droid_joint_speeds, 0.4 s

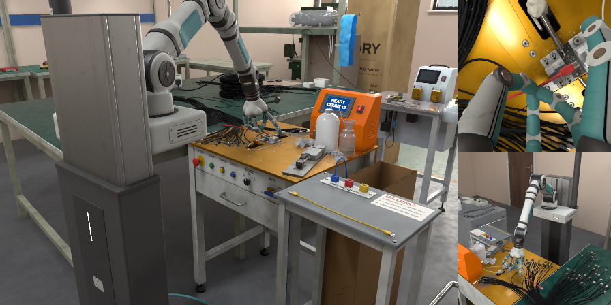R joints -12 52 86 -12 29 -149, 714 119 813, 25 -5 -97, -96 14 -26, 0, tips 0 -7 136, 89 -29 145, 5 7 135, -6 5 136, -90 -29 145. Torso joints 674. Base. Camera -571 -832 1277, 71 62 -33, 66 -75 -1

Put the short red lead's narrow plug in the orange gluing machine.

[-0.01, 0.04, -0.02, -0.08, -0.02, 0.05, 1.00, 0.000, 0.000, 0.000, 0.000, 0.000, 0.000, 0.000, 0.000, 0.000, 0.000, 0.000, 0.000, 0.000, 0.000, 0.000, 0.000, 0.000, 0.000, 0.000]
